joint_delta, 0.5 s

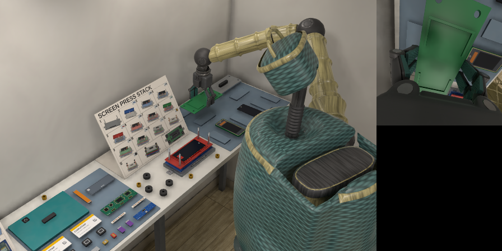R joints 116 33 51 94 112 66 120, 809 -176 107, 1 0 -100, -95 -31 -1, 92. Torso joints 644. Base. Camera -717 855 1306, 68 -43 -59, -52 -85 1

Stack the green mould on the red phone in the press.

R574569467680469484594488 B500500500
